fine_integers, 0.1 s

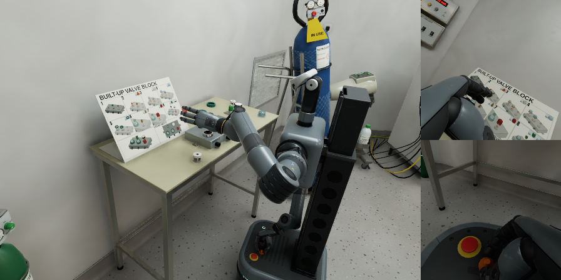R 116 72 274, -4 46 -89, 98 -14 -12, 7, tips 17 30 123, 25 63 125, 6 44 75, -13 40 67. L 494 166 1039, 74 -64 -21, -67 -67 -32, 96, tips 17 13 122, 29 -106 123, 6 -107 125, -18 -107 121. Base. Camera 31 1163 1493, 32 -82 -47, -92 -39 5
11616,7192,27365,-20816,-17510,-3800,735,1685,2951,12312,2496,6300,12460,560,4372,7494,-1310,4021,6687,49438,16596,103912,19737,-11434,18055,9600,1685,1264,12196,2906,-10596,12350,560,-10688,12460,-1799,-10703,12098,0,0,0

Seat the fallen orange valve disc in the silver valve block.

11601,7157,27206,-20817,-17519,-3778,640,1680,3119,12319,2501,6154,12469,560,4377,7535,-1311,4024,6729,49433,16587,103890,19732,-11432,18057,9600,1683,1261,12196,2905,-10594,12350,560,-10686,12460,-1800,-10704,12098,-1,0,3
